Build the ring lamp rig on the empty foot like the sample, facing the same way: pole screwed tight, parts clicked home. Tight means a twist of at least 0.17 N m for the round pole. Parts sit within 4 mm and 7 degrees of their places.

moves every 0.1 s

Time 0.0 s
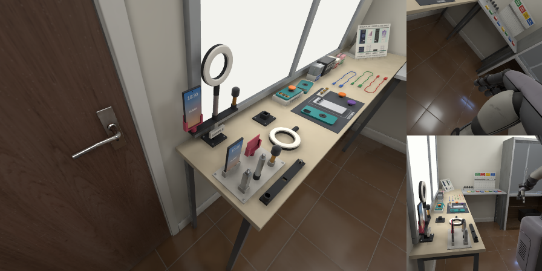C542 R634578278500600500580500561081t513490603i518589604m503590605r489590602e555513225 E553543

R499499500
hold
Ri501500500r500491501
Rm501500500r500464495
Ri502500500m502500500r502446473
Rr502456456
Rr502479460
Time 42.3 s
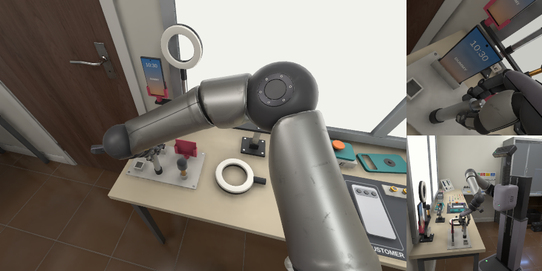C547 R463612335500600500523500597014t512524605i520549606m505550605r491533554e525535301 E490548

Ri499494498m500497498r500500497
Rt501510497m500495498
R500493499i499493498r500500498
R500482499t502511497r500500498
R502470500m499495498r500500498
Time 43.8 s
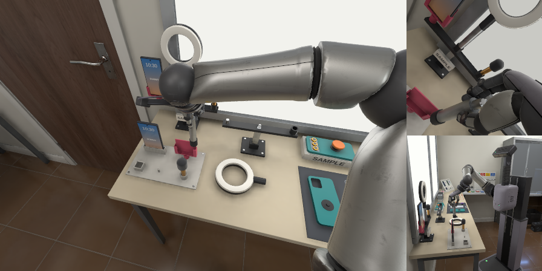C547 R495585345499600500523500597013t512524604i521549606m506550605r491535547e557527293 E490548

R563489520
R563490519
R563490519
R563490519
R563489520
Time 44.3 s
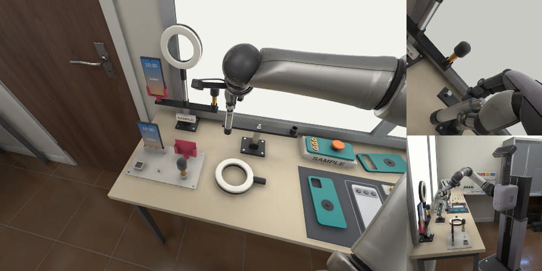C547 R523581354499600500523500597013t512524604i521549606m506550605r491535547e577533286 E490548

R563490520500500499500
R562491520
R555496517
R543504513t503515496i497491497r500501500
R527508508
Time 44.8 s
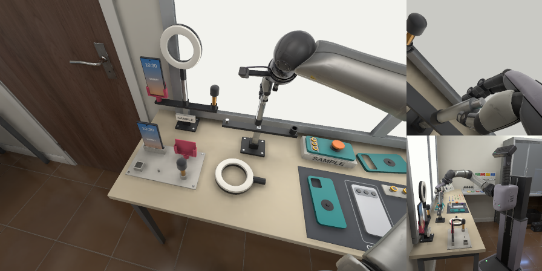C547 R546580362499600500523500597013t512524604i520549606m506550605r491536547e589540280 E490548

R513507504
hold
R500500500
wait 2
R499499499501500502500
R500500500501500505500
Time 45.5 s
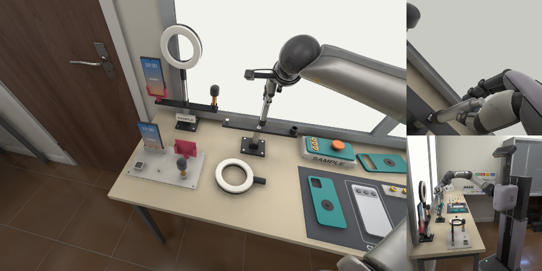C547 R548582362499600500523500597013t513524604i520549606m506550605r491536547e590542280 E490548

R500501500501500506500
R500503500
R500504499
R499504499
R499504499
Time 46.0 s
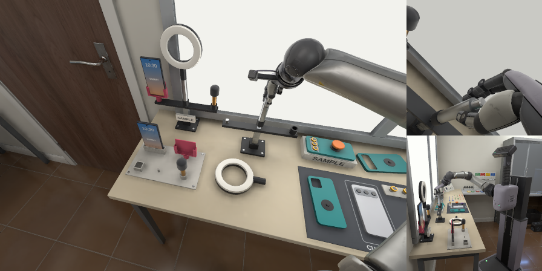C547 R549583363494600501523501597013t513524604i520549606m506550605r491536547e592544279 E490548

R499505499
R499506499
R499505499i499490496m499495498
R499505500
R499505500
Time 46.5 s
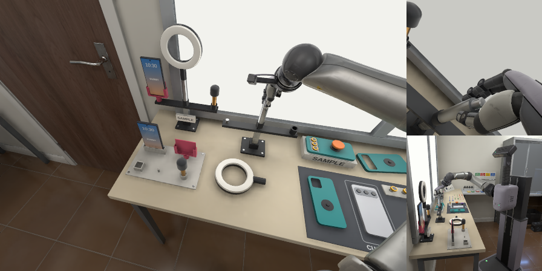C547 R548585363494600501523500597013t513524605i521549606m505550605r491536547e592545279 E490548

R499499500
hold
Rt501514496m500496499
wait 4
Rt502520493i497489495m500493497
R500500499500502500500t502521492i497488495
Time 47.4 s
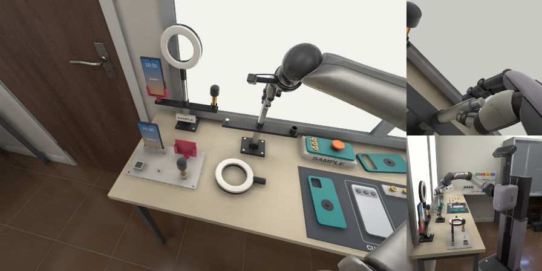C547 R548585363494600501523501597013t513524604i521548605m505549605r491536547e592545279 E490548

R500500499500503500500
R500500499500506500500
R499499500500510500500
R499499500500518500500
R500499500500528500500
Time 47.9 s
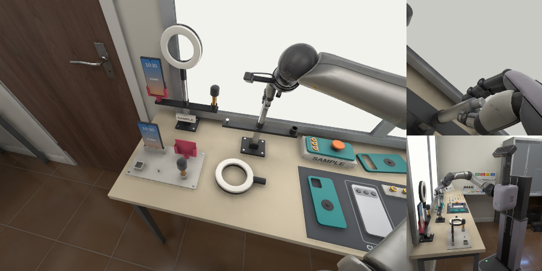C547 R548585363494600501534501594012t511525604i521548605m505550605r491536547e591543280 E490548

R500500499500540500500
R500500499500550500500
R500500499500557500500
R500500499500560500500
R500500498501561499500
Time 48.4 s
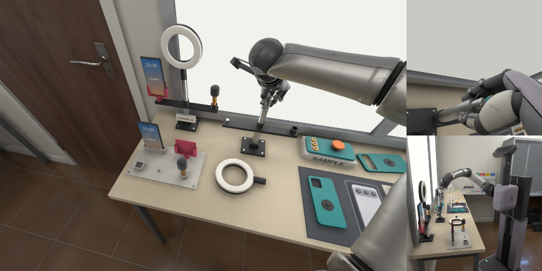C547 R549585363496600504587501549012t511524604i521548605m505550605r491536547e577534289 E490548

R499500498500559499500
R499500498500552499500t505521492e458499523
R499500499500542500500e464498516
R499499499501526500500
R499499499
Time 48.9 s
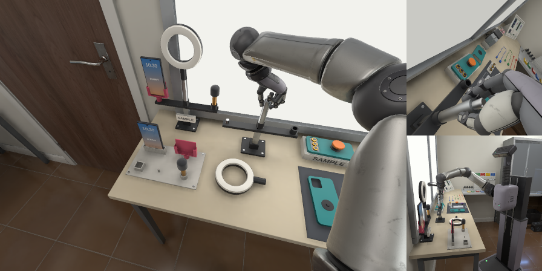C547 R549585362501600506598501481012t511525604i521548605m505550605r491536547e560533297 E490548

hold
R499499499500501500500
Rt506521493i497488495m500492496
hold
hold
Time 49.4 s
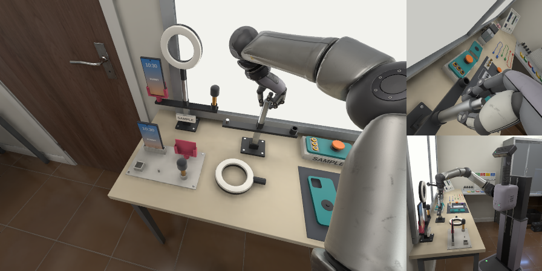C547 R549585362501600506597501477012t511524604i521548605m506550605r491536547e559533298 E490548

R499499499500497500500t503511497i498494497m499496498
R500499499500493501500t499500500i499500500m499500500
R500499499500485503500t500499500i500502500m500502500
R500499499500475504500t500498500i500502500m500503500
R500499500499459507500t500497500i500503500m500504500
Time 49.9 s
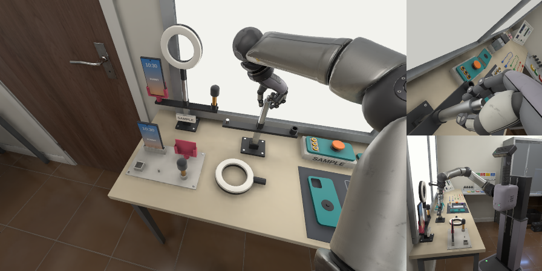C547 R549585362496600505600504498017t511522604i521550605m505552605r491536547e563532295 E490548

R500498500497444509500t500496500i500508500m500506500r500499502
R500498500495435510500t501497500r500498505
R499498501493431509500t501501500r500498506
R498498501492430507500i499502500r500499505
R498498502491430505500r500499504
